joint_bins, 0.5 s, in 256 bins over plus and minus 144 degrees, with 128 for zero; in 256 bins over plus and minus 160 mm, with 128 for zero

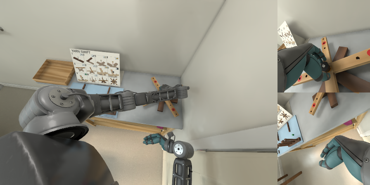R joints 14 14 -49 99 60 -88 54, 252 79 172, -87 36 -33, 46 37 -80, 10, tips 15 34 125, 21 59 125, 4 59 125, -12 60 122. L joints 34 9 -26 56 -13 -99 113, 578 310 93, 0 0 -100, 14 -99 0, 42, tips 15 -18 124, 24 -76 125, 6 -75 125, -10 -40 66. Torso joints 553. Base. Head 61 62. Camera 192 56 878, 23 41 -88, 87 -49 0

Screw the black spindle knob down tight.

128 128 128 128 128 128 128 27 128 128 128 128 128 128 128 128 128 128 128 128 128 128 128 127 128 128 128 93 128 125 128 128 131 128 128 131 128 128 128 128 128 128 128 128 128 128
